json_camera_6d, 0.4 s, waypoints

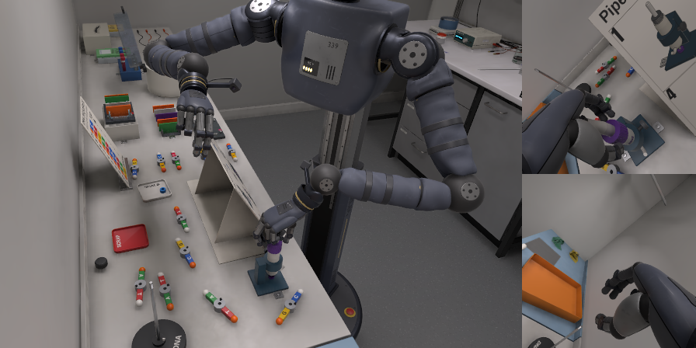R -132 -51 890, -10 100 -1, 32 2 -95, 31, tips 15 23 124, 24 70 126, 6 70 125, -10 40 66, -21 39 59. L 36 170 1077, -5 82 57, 98 -6 17, 43, tips 15 -18 124, 23 -76 125, 6 -76 125, -10 -40 66, -21 -39 60. Base. Camera 902, 6 -82 -57
{"right": {"position": [-0.132, -0.051, 0.890], "rotation": [0.943, 0.096, 0.317, 0.316, 0.025, -0.948], "gripper": 0.031, "thumb": [0.015, 0.023, 0.124], "index": [0.024, 0.070, 0.126], "middle": [0.006, 0.070, 0.125], "ring": [-0.010, 0.040, 0.066], "little": [-0.021, 0.039, 0.059]}, "left": {"position": [0.036, 0.170, 1.077], "rotation": [-0.171, -0.569, 0.804, 0.984, -0.059, 0.167], "gripper": 0.043, "thumb": [0.015, -0.018, 0.124], "index": [0.023, -0.076, 0.125], "middle": [0.006, -0.076, 0.125], "ring": [-0.010, -0.040, 0.066], "little": [-0.021, -0.039, 0.060]}, "base": [0.000, 0.000, 0.000]}

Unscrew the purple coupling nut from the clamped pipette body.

{"right": {"position": [-0.132, -0.051, 0.890], "rotation": [0.942, 0.104, 0.318, 0.317, 0.022, -0.948], "gripper": 0.031, "thumb": [0.015, 0.023, 0.124], "index": [0.024, 0.070, 0.126], "middle": [0.006, 0.070, 0.125], "ring": [-0.010, 0.041, 0.066], "little": [-0.021, 0.039, 0.059]}, "left": {"position": [0.035, 0.172, 1.078], "rotation": [0.511, -0.468, 0.721, 0.857, 0.335, -0.391], "gripper": 0.043, "thumb": [0.015, -0.018, 0.124], "index": [0.024, -0.076, 0.126], "middle": [0.006, -0.076, 0.126], "ring": [-0.010, -0.040, 0.066], "little": [-0.021, -0.039, 0.060]}, "base": [0.001, 0.000, 0.000]}
